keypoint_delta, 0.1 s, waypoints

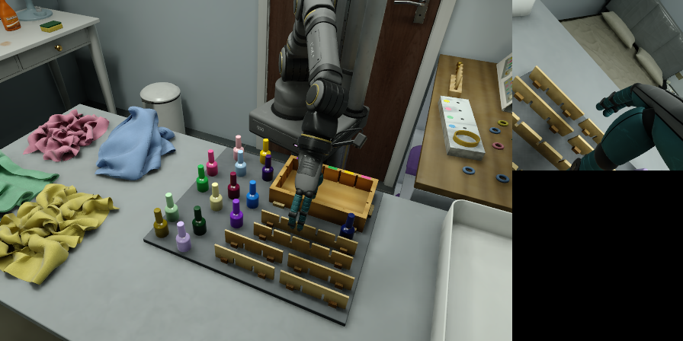R 104 513 504, 0 100 0, -42 0 -91, 81, tips 13 -7 104, 18 85 105, 3 86 105. Base. Camera 1439, 1 64 77, 100 -1 0

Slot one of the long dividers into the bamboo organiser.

R500571502485501467515500532t500519500i500481500m500480500 B501500499
